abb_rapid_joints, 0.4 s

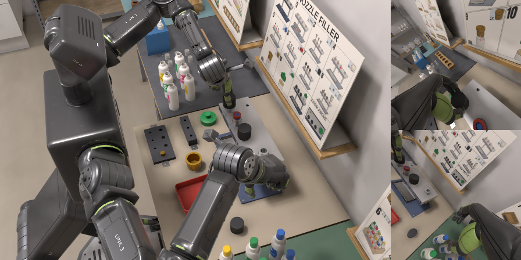R joints 138 82 -113 126 -85 73 -155, 392 -297 316, -1 0 -100, 94 34 -1, 45, tips 15 17 124, 24 77 125, 7 77 125, -10 40 66, -21 39 60. L joints 111 23 -106 111 85 -104 163, 447 113 226, 17 -12 -98, -26 -96 8, 33, tips 15 -22 124, 24 -70 125, 6 -69 125, -10 -43 56, -22 -42 51. Torso joints 384. Base. Camera 126 -814 1151, 15 66 -74, 96 -27 -5
T_ROB_R: MoveAbsJ [138.4,81.7,-113.2,125.5,-85.2,72.8,-154.7], vmax, fine, tool0;
T_ROB_R: g_MoveTo 45.2;
T_ROB_R: Set_thumb [14.7,16.6,124.3];
T_ROB_R: Set_index [23.6,76.9,125.4];
T_ROB_R: Set_middle [6.7,76.8,125.5];
T_ROB_R: Set_ring [-9.9,40.1,65.8];
T_ROB_R: Set_little [-21.5,39.3,59.6];
T_ROB_L: MoveAbsJ [111.2,22.7,-105.8,111.4,85.4,-104.1,163.2], vmax, fine, tool0;
T_ROB_L: g_MoveTo 32.6;
T_ROB_L: Set_thumb [15.0,-22.2,124.2];
T_ROB_L: Set_index [23.8,-70.4,125.2];
T_ROB_L: Set_middle [6.1,-69.1,125.1];
T_ROB_L: Set_ring [-10.2,-43.4,55.8];
T_ROB_L: Set_little [-21.9,-41.6,51.3];
Set_torso [384.2];
Set_base [0.0,0.0,0.0];

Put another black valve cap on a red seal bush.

T_ROB_R: MoveAbsJ [138.3,81.8,-113.2,125.5,-85.3,72.7,-154.7], vmax, fine, tool0;
T_ROB_R: g_MoveTo 45.3;
T_ROB_R: Set_thumb [14.9,16.6,124.4];
T_ROB_R: Set_index [23.6,77.0,125.4];
T_ROB_R: Set_middle [6.7,77.2,125.5];
T_ROB_R: Set_ring [-10.0,40.2,65.8];
T_ROB_R: Set_little [-21.3,39.3,59.6];
T_ROB_L: MoveAbsJ [114.1,20.4,-110.0,110.3,87.5,-100.9,163.2], vmax, fine, tool0;
T_ROB_L: g_MoveTo 18.0;
T_ROB_L: Set_thumb [16.9,-42.9,119.0];
T_ROB_L: Set_index [22.5,-58.7,122.2];
T_ROB_L: Set_middle [5.4,-59.4,121.3];
T_ROB_L: Set_ring [-10.5,-42.9,55.9];
T_ROB_L: Set_little [-21.3,-41.1,51.8];
